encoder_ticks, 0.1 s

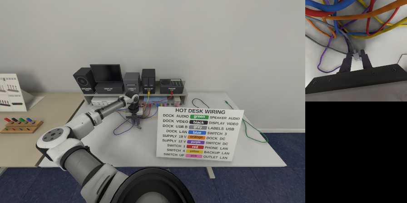R joints -67 87 99 105 -89 -87 135, 686 119 21, -12 -1 -99, 11 -99 0, 28. Torso joints 639. Base. Head 0 43. Camera 253 0 636, 73 0 -68, 0 -100 0
1284,3034,3170,3245,1031,1054,3588,28,639,0,0,2048,2047,2537

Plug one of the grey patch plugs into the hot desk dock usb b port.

1284,3035,3171,3249,1036,1055,3584,0,639,0,0,2048,2047,2537
